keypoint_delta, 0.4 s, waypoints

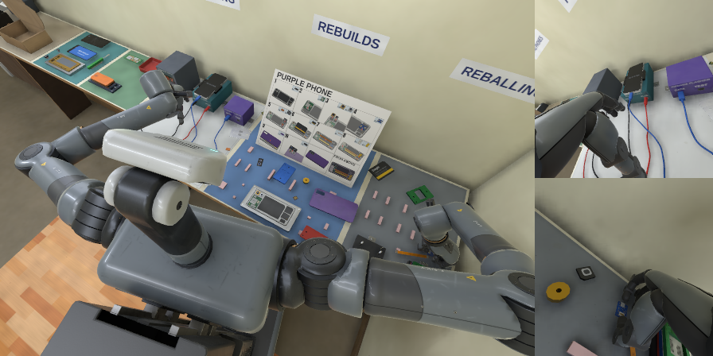R 545 844 228, 0 100 0, 86 0 -51, 15, tips 17 25 107, 26 68 108, 6 44 75, -13 40 67. L -316 701 734, 0 100 -1, 9 -1 -100, 96, tips 17 13 122, 29 -106 123, 6 -107 125, -18 -107 121. Base. Camera 843, 1 85 52, 100 -1 0

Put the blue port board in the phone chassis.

R500502500505500497494500504t500505500i500496500m500501500r500500500 L500500500 B500500500
